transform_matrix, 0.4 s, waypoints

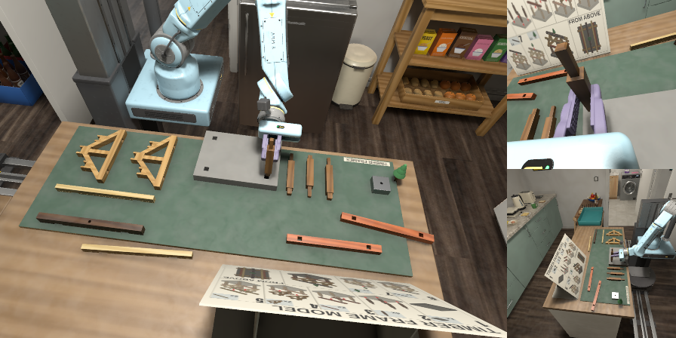R 397 -407 114, -2 -97 -25, -100 2 -1, 17. Camera 396 -907 727, -3 60 -80, 99 11 4
matrix: -0.013 -1.000 -0.016 0.397 -0.253 0.019 -0.967 -0.407 0.967 -0.008 -0.253 0.114; gripper: 0.017

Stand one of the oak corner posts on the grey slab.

matrix: -0.010 -1.000 -0.017 0.397 -0.263 0.019 -0.965 -0.407 0.965 -0.006 -0.263 0.111; gripper: 0.000
